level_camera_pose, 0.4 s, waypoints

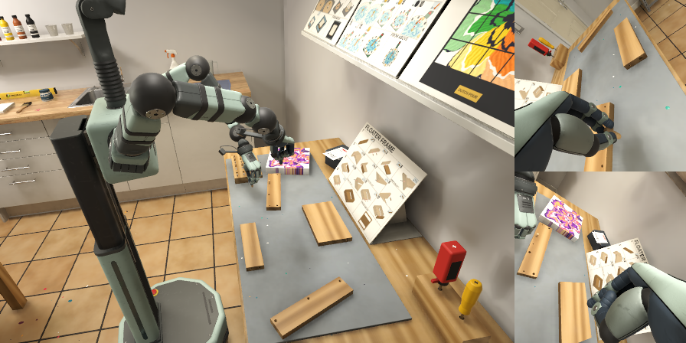R 42 503 865, 0 100 0, 60 0 80, 0, tips 18 37 68, 15 40 105, 5 37 63, -9 34 56. L -69 718 1090, -1 100 0, -58 -1 81, 1, tips 13 -32 104, 20 -48 106, 5 -45 105, -8 -34 54. Base. Camera 816, -3 53 85, 100 7 0
R511626466500600500560500580000t500500500i500500500m500500500r500500500 L483679523499600500442499581001t500500500i500500500m500500500r500500500 B500500500

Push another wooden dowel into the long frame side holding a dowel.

Ri500499500 L497683525499600500438499579000t500499500i500501500
